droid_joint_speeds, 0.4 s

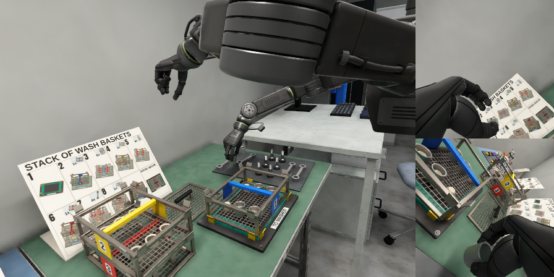R joints 70 28 -93 70 104 -40 -63, 586 -64 107, 21 -2 -98, 4 100 -1, 26, tips 12 18 104, 20 56 105, 5 58 105, -8 34 49, -18 33 44. L joints 114 71 -102 120 53 -59 61, 560 279 429, 37 0 -93, -93 0 -37, 26, tips 13 -20 104, 20 -58 105, 6 -59 105, -9 -34 56, -18 -33 50. Torso joints 859. Base. Camera 97 729 502, 58 -75 -31, -80 -59 -8

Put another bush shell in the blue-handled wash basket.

[0.14, -0.33, -0.04, 0.10, -0.01, -0.14, 0.07, 0.86, 0.000, 0.000, 0.000, 0.000, 0.000, 0.000, 0.000, 0.000, 0.000, -0.002, 0.002, 0.000, 0.000, 0.003, -0.002, 0.00, 0.00, 0.00, 0.01, -0.01, 0.00, 0.01, 0.68, 0.000, 0.000, 0.000, 0.000, 0.000, 0.000, 0.000, 0.000, 0.000, 0.000, 0.000, 0.000, 0.000, 0.000, 0.000, 0.003, 0.000, 0.000, 0.000]
